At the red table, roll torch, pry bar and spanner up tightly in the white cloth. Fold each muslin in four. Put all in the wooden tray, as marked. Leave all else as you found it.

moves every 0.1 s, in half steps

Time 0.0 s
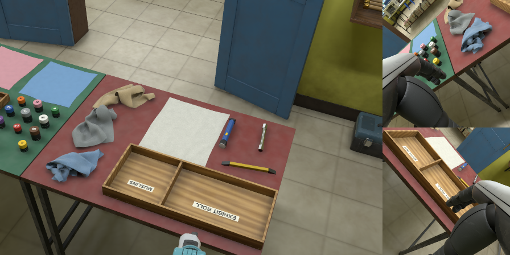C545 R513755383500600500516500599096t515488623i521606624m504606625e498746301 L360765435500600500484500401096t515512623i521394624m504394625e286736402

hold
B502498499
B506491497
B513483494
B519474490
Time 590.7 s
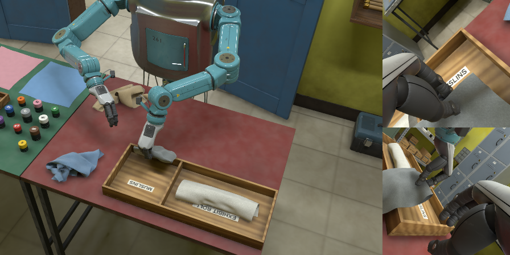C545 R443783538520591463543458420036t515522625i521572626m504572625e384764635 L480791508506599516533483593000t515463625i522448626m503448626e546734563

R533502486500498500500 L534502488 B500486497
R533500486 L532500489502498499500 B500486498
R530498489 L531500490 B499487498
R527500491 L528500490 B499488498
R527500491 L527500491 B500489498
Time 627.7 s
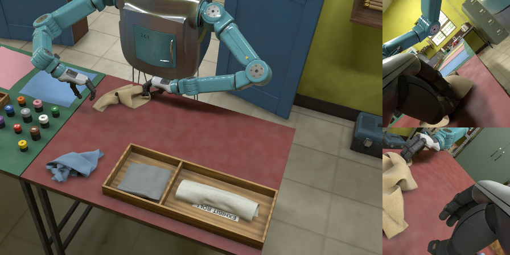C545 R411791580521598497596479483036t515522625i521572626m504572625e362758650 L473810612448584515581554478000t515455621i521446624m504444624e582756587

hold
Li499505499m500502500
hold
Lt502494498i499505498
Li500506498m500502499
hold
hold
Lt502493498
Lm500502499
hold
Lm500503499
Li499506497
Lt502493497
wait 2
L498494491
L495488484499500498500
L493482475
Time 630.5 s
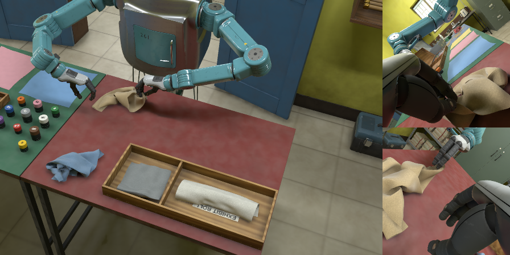C545 R411791580521598497596479483036t515522625i521572626m504572625e362758650 L469792589458590509588543481000t515455621i521447624m504445624e576733577

L493454449498492488500e485444491
L494454451498492491500e489452496
L495454453498492491500e492460499
L498454453501488492500
L501450453504486492500
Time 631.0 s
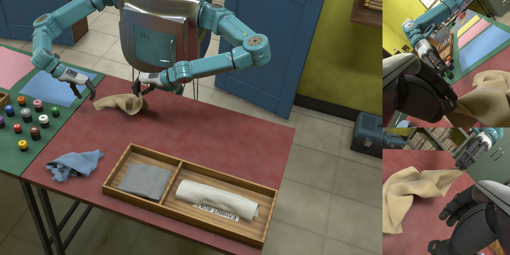C545 R411791580521598497596479483036t515522625i521572626m504572625e362758650 L468780576466594505593535488000t515455621i521447624m504445624e574721576

L503448456505484491500
L506448457508482491500
L507448458508482491500
L507448458508482491500
L506450459508482491500e492466506
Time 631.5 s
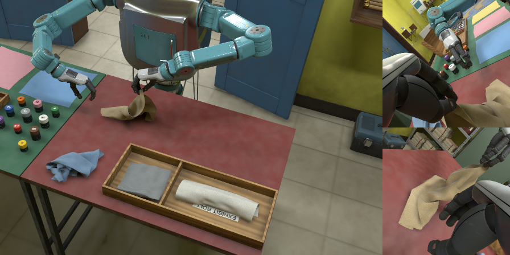C545 R411791580521598497596479483036t515522625i521572626m504572625e362758650 L469767565473596507596527505000t515455621i521447624m504445624e574713578

L505452462509484492500e492466506
L506458467508486494500
L504466473505490493500
L503482485
L501494494
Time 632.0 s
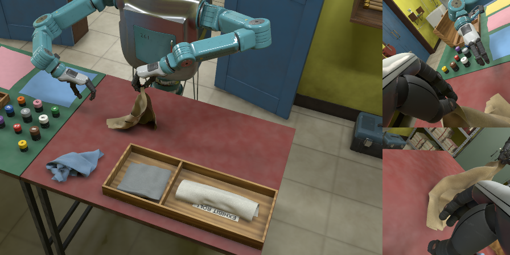C545 R411791580521598497596479483036t515522625i521572626m504572625e362758650 L471757558477597510596521517000t515455621i521447624m504445624e572707579

hold
hold
hold
hold
hold
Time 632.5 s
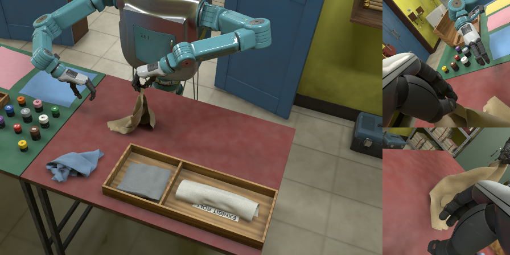C545 R411791580521598497596479483036t515522625i521572626m504572625e362758650 L471757557477597510596521517000t515455621i521447624m504445624e572707579

hold
hold
hold
hold
hold
hold
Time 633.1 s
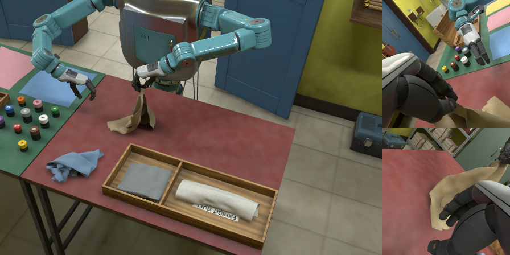C545 R411791580521598497596479483036t515522625i521572626m504572625e362758650 L471757557477597510596521517000t515455621i521447624m504445624e572707579

hold
hold
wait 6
R503498503500506500500 L497486500501492502500
R503494507500514497500 L493470501504486502500
R504490512502522493500 L490458503507478502500
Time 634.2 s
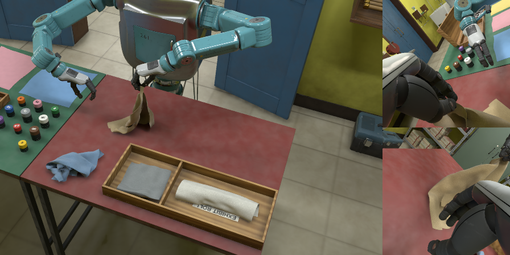C545 R411790581521598496595479479036t515522625i521572626m504572625e361758652 L470754557476597510595521522000t515455621i521447624m504445624e572705580

R506488513504528492500 L490452503508470504500
R507488515504532492500e480490545 L490446500508468504500
R505486516504532492500 L488442502508468504500e493452523
R505486516504532492500 L487444503508468504500e495458522
R507488515504532492500 L488446504508466504500e494464521
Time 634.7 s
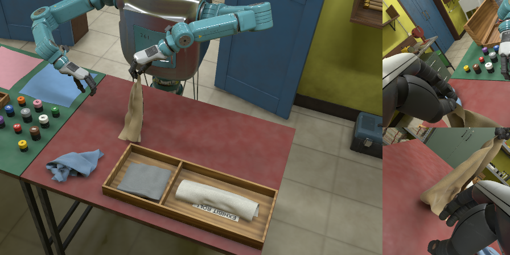C545 R413787585526596493584473452036t515522625i521572626m504572625e356756663 L467740558470595510584521549000t515455621i521447624m504445624e571693585

R508486514502530493500 L490448503504466505500e495464522
R508488514501530492500 L491452505498466504500e490462523
R507488512501530492500 L489456506497466503500e488464523
R507488515501528492500 L489456506497466503500e484468518
R508488514501528492500 L491460505498466501500e483474514
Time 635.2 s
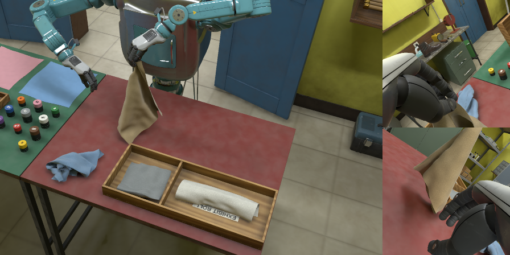C545 R415783588530594486566469431036t515522625i521572626m504572625e353753673 L464728559466594500565524572000t515455621i521447624m504445624e568683591

R507488512499528493500 L494460505498468504500e483478511
R506492511499522493500 L494466505498474504500e483482508
R506492508499516493500 L493472503497480503500e484486505
R504494505 L494484502
L498494501500496500500
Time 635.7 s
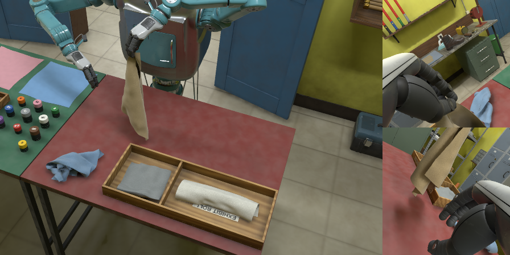C545 R417781590533592481551465421036t515522625i521572626m504572625e351750679 L462720560465593491548527584000t515455621i521447624m504445624e564679593

hold
hold
hold
hold
hold
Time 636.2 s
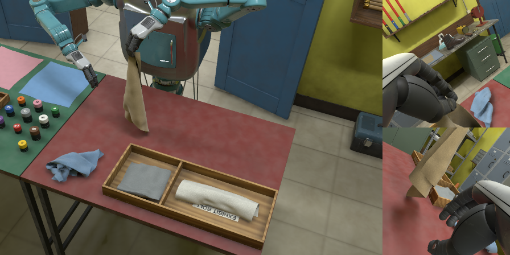C545 R417781590533592481551465421036t515522625i521572626m504572625e351750679 L462719560465593491547526584000t515455621i521447624m504445624e564679593

hold
hold
hold
hold
hold
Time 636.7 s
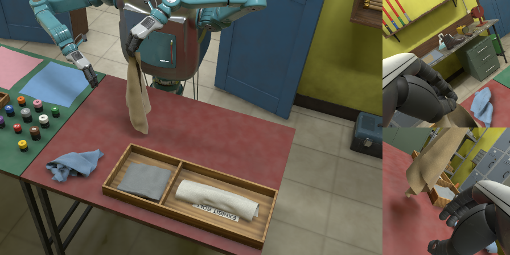C545 R417781590533592481551465421036t515522625i521572626m504572625e351750679 L462719560465593491547526584000t515455621i521447624m504445624e564679593

hold
hold
hold
hold
hold
